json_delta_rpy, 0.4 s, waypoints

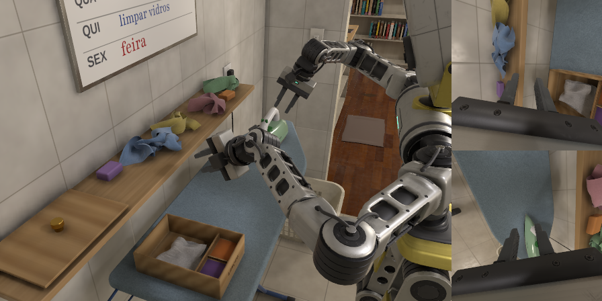R 444 -197 1161, 42 -3 -91, 91 -6 42, 30. L 566 200 1155, 80 -29 -53, -49 19 -85, 30. Base. Camera 236 941 1653, 30 -81 -50, -94 -33 -2

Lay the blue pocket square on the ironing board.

{"right": {"position": {"x": 0.3, "y": 0.0, "z": 0.2}}, "left": {"position": {"x": 100.9, "y": -109.5, "z": 19.4}, "rotation": {"roll": -5.9, "pitch": -13.9, "yaw": 16.6}}}
